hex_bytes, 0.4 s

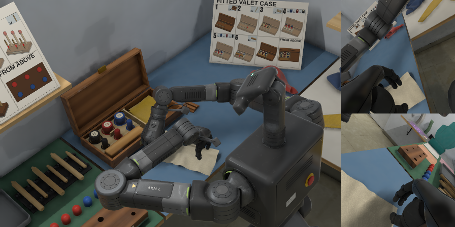R -120 1459 1318, 0 100 0, -40 0 -91, 22, tips 15 28 124, 24 65 125, 6 65 125, -10 40 66, -22 39 60. L 50 1373 1231, 0 100 0, -43 0 -90, 40, tips 15 -19 124, 23 -74 125, 6 -74 125, -10 -40 66, -22 -39 60. Base. Camera 1496, -3 69 72, 100 5 0

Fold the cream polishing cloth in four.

8028078EE800800800C44800800800800800800800800800800800800800800800800800800800800800937800800800800800800800800800800800800800800800800800800
